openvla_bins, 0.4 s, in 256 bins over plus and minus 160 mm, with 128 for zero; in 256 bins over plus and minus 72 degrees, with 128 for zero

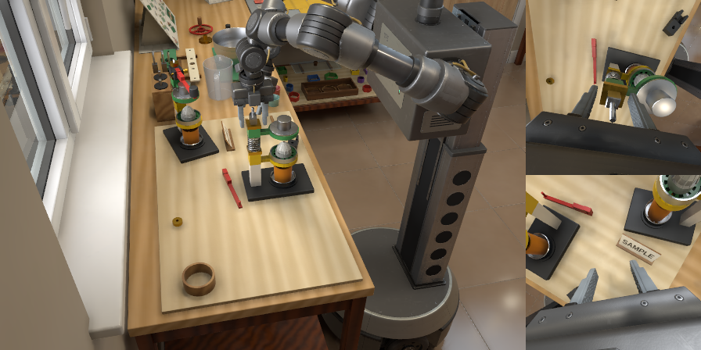R -39 -229 1685, -30 90 32, -79 -42 44, 58. L -27 -154 1434, 2 77 63, 98 -13 13, 55. Base. Camera 1046, -2 -77 -63

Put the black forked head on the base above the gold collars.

202 170 135 155 114 96 134 130 120 82 130 121 127 128 128 128 128
